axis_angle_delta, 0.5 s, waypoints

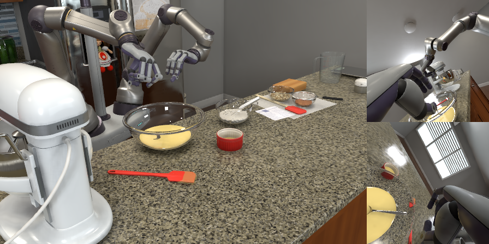R 500 -339 216, 8 -41 -91, 98 -16 15, 9, tips 17 29 113, 25 74 115, 5 36 98, -11 31 88. L 442 -67 187, -2 -78 -63, -15 62 -77, 34, tips 16 -27 137, 25 -77 138, 5 -77 138, -14 -77 134. Camera 1148 -1169 542, -47 79 -39, 87 50 -4

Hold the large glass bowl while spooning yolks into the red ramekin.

done
